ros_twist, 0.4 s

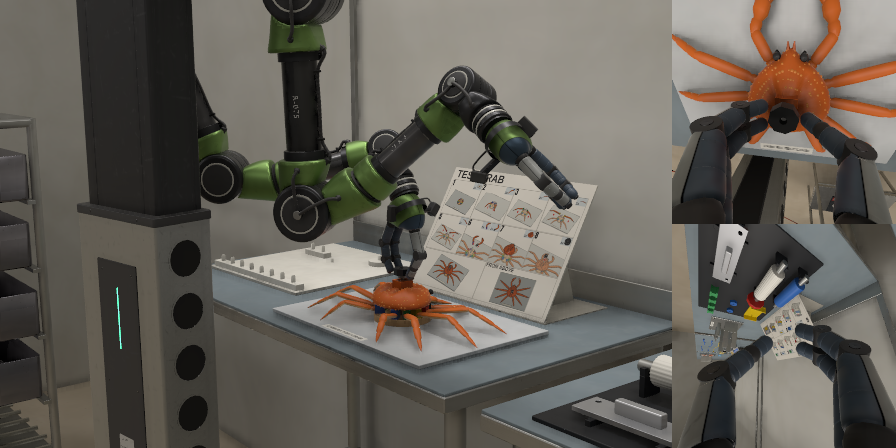R 226 -642 1197, 34 -62 -70, 86 50 -3, 25, tips 0 -21 145, 12 20 147, -12 21 147. L 349 -202 996, 2 11 -99, -22 -97 -11, 35, tips 0 27 145, 12 -26 146, -12 -25 146. Base. Camera -1056 -1442 1436, 69 70 -18, 71 -70 -2

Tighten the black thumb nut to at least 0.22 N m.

right_twist: {linear: {x: 0.000, y: 0.000, z: 0.000}, angular: {x: 0.00, y: 0.00, z: 0.00}}
right_gripper: {position: 0.025}
right_thumb: {thumb_x: 0.000, thumb_y: 0.000, thumb_z: 0.000}
right_index: {index_x: 0.000, index_y: 0.000, index_z: 0.000}
right_middle: {middle_x: 0.000, middle_y: 0.000, middle_z: 0.000}
left_twist: {linear: {x: 0.001, y: -0.002, z: 0.000}, angular: {x: 0.00, y: -0.01, z: 0.71}}
left_gripper: {position: 0.027}
left_thumb: {thumb_x: 0.000, thumb_y: -0.009, thumb_z: 0.000}
left_index: {index_x: 0.000, index_y: 0.011, index_z: 0.000}
left_middle: {middle_x: 0.000, middle_y: 0.010, middle_z: 0.000}
cmd_vel: {linear: {x: 0.000, y: 0.000}, angular: {z: 0.000}}
